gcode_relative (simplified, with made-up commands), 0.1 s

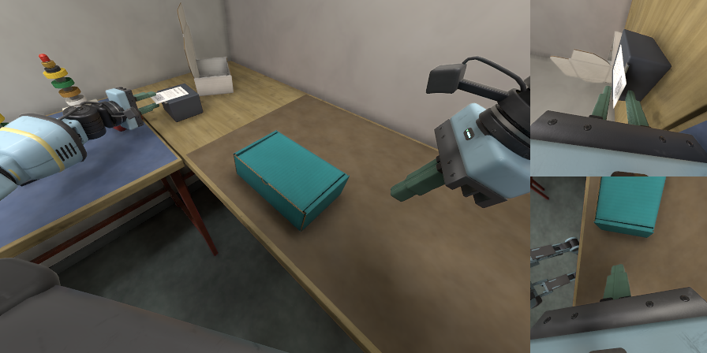R 437 -146 162, 7 33 -94, 98 -21 0, 0. L 751 527 77, 96 -24 -15, -15 4 -99, 27. Base. Head 13 48. Camera 218 17 396, 65 15 -75, 22 -98 0

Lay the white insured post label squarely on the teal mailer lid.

T2 G91 G1 X0.0 Y0.0 Z0.0 A0.0 B0.0 C0.0 S0.0
